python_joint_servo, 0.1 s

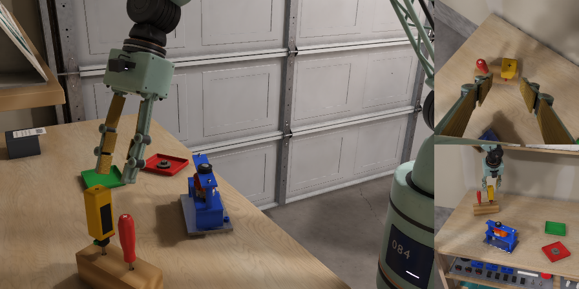R joints 28 28 111 39 33 -87, 761 -259 1115, 37 19 -91, 46 -89 -1, 68. Torso joints 167. Camera 932 542 1482, -42 -83 -37, -89 45 0
arm.servo_j([0.491, 0.489, 1.935, 0.683, 0.576, -1.518])
arm.gripper.move(0.068)
torso.move(0.167)

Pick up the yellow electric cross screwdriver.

arm.servo_j([0.476, 0.517, 1.937, 0.728, 0.543, -1.554])
